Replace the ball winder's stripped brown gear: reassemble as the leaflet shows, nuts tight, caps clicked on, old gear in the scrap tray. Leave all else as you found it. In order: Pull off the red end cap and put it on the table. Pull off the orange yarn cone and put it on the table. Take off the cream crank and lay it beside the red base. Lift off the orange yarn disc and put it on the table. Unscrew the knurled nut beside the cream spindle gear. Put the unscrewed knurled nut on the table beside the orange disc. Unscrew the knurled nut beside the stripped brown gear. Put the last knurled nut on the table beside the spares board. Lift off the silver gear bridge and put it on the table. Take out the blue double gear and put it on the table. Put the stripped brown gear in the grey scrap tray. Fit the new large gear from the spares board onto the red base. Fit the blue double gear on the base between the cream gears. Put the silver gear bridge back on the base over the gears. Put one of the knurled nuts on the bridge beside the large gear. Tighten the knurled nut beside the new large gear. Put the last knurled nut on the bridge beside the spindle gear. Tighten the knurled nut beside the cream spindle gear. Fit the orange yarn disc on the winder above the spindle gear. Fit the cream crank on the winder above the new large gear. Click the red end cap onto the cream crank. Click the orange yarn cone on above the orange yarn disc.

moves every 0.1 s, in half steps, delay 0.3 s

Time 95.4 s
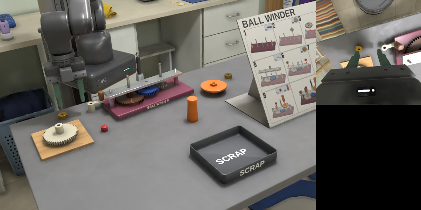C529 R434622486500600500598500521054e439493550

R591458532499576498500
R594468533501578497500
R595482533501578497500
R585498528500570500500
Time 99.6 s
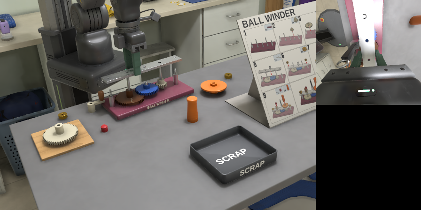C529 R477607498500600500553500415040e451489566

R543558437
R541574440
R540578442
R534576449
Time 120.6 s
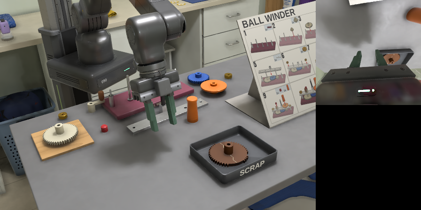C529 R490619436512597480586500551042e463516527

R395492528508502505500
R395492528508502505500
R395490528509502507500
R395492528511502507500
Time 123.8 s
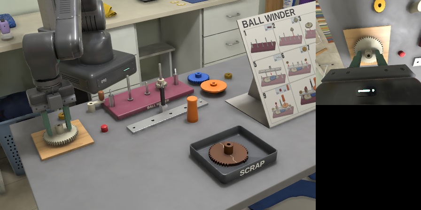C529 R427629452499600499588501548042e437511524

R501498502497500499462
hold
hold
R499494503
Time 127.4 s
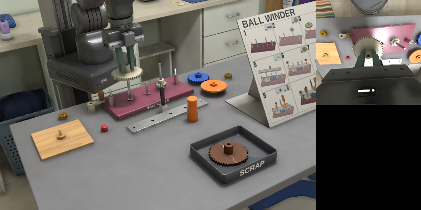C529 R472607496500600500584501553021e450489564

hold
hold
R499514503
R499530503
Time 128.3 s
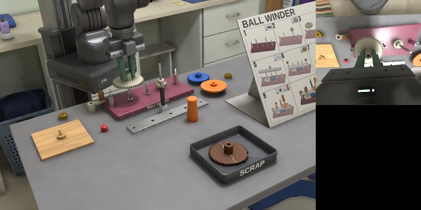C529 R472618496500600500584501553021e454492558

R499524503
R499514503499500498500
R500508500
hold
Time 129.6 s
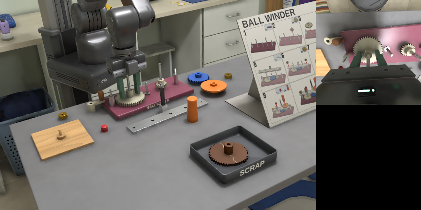C529 R472628496500600500585500553042e457496552

R501458504
R507434508
R511416511
R518424515
R529446521
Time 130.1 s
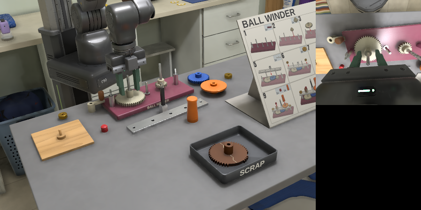C529 R473621496500600500585500553042e454493557

R551470534
R571486548
R583496556
R588498559
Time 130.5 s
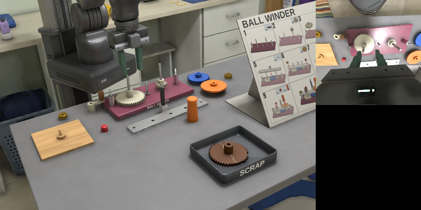C529 R478607500500600500585500553042e452489567

R589500561
R588504559
R586518558
R583534556
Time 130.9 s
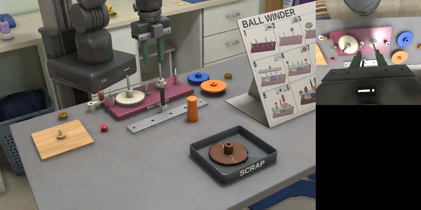C529 R499606513500600500585501553042e458489572

R580544553
R577548550
R560550540
R540550528
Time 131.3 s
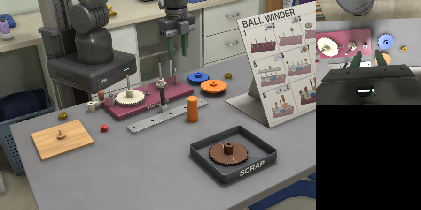C529 R516611524499600500585501553042e469492574

R520542514
R507530506
R499518503
R498512501
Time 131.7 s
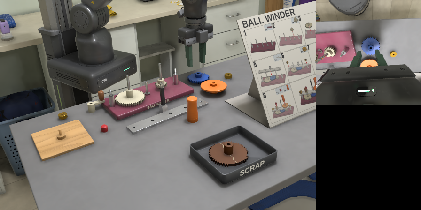C529 R528622531499600500585501553042e480497573

hold
hold
hold
hold
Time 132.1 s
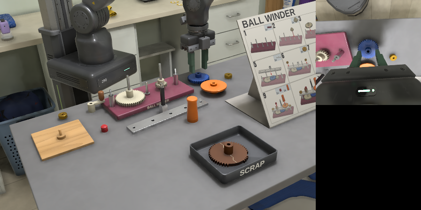C529 R529626532500600500585500553042e482499573

hold
R497500499
R496500500
hold
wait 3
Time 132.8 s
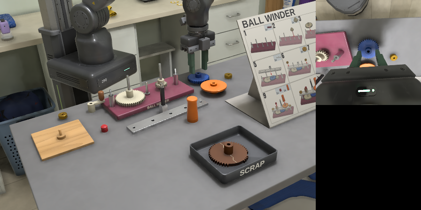C529 R528626531500600500585500553042e482499573

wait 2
R500512500
R500524500
R500522500
R498514501
hold
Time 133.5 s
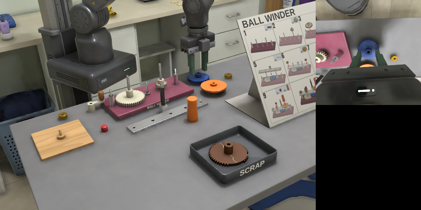C529 R529629531500600500585500553042e484500572

hold
hold
R498498501500500500460
R498498501500500500460
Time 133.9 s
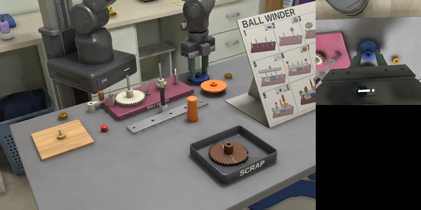C529 R529631531500600500585500553042e485501571

R498500501500500500460
hold
R498498501500500500479
hold
R497488499
R495470498
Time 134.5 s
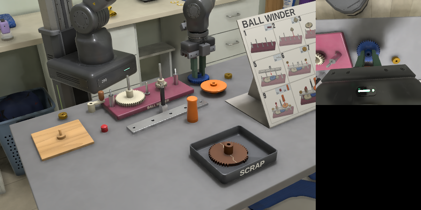C529 R529631531500600500585500553021e485501571

R485444493
R470422483
R456414474
R442420464
R431430458
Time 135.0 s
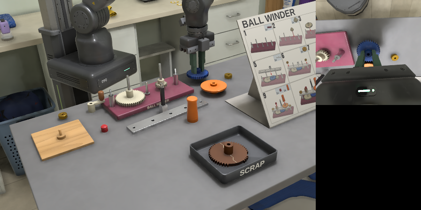C529 R525620529500600500584500554021e476496573

R422442450
R414456447
R411472444
R411490446
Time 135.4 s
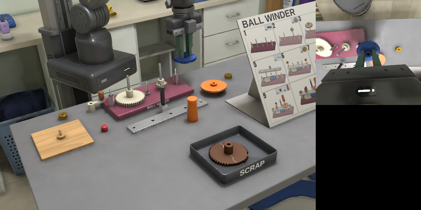C529 R511604520500600500584500553021e462489575

R414508447
R431528458
R455548472
R478552487
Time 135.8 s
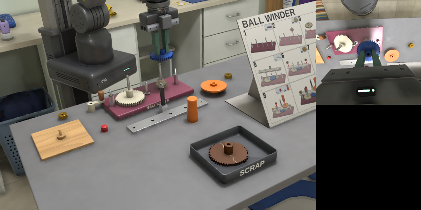C529 R491602508501600500585499553021e454488572

R492542495
R496528500
R497518503
R499508503
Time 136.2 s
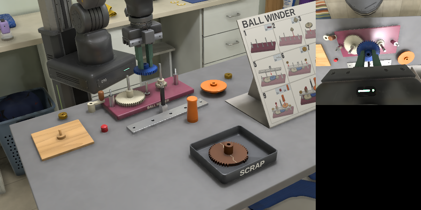C529 R485612504500600500584500554021e456490565

hold
hold
hold
hold
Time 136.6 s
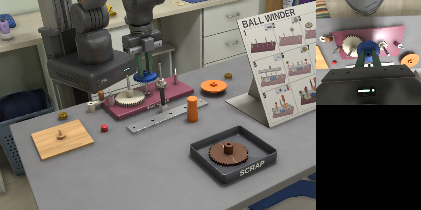C529 R485614504500600500585500553021e457491564

hold
R501498502
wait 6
R499500503
R499502503
R499504503
R499508503
R499510503
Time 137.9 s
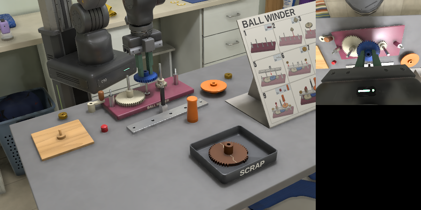C529 R485615504500600500585500553021e457491564

R499510503
R499510503
R499510503
R499510503
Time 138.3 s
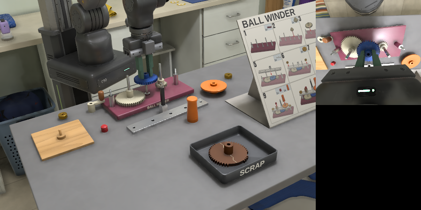C529 R485617504500600500585500553021e458492563

R499508503
R499508503
R499510503
R499510503
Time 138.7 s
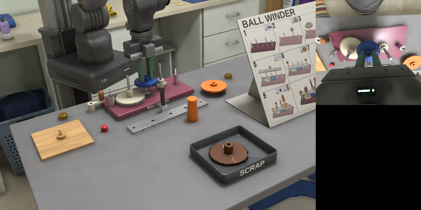C529 R485619504500600500585500553021e459492562

R499510503
R499510503
R499510503
R499510503
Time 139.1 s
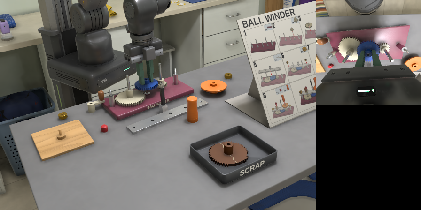C529 R485622504500600500585500553021e460493560

R499510503
R499510503
R499506503
hold
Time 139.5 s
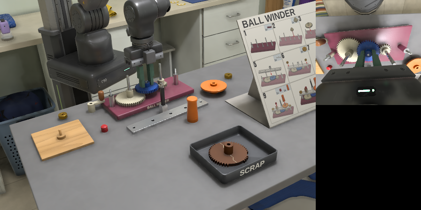C529 R485625504500600500585500553021e462494559

hold
R499500503500500500521
hold
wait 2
R500498500
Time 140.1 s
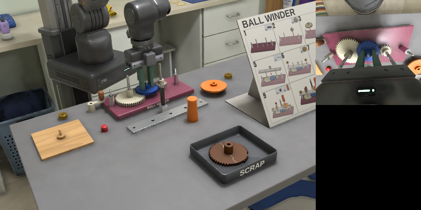C529 R485625504500600500585500553021e462495558

hold
R498496501
R500482500500504500500
R502466493500512500500
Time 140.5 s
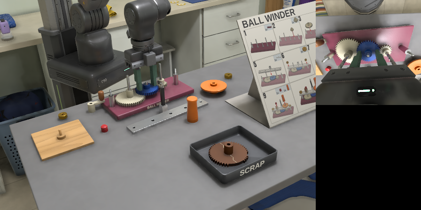C529 R485626504500600500585500553042e462495558

R505452479500532500500
R510446464500552500500
R514444452500566500500
R514448446500576500500
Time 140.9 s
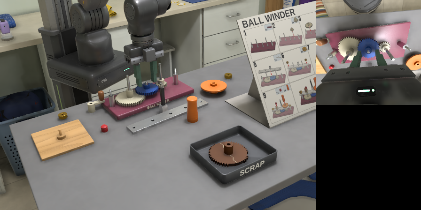C529 R486619502500600500590500543042e460493560

R516462441500582500500
R517478438500586500500
R519488435500590500500
R519492437497590499500
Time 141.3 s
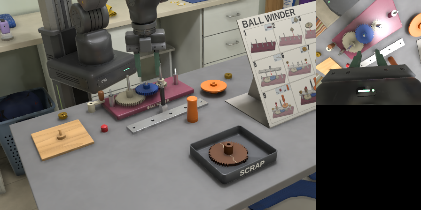C529 R490608488500600500598500480042e459494557

R516496445497578499500
R512500457500562500500
R507506472500542500500
R503512486498524501500
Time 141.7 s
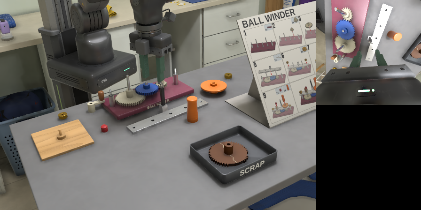C529 R493607474500600500567500426042e463499549

R502512495497512499500
R502508499
hold
R499500503500500500500
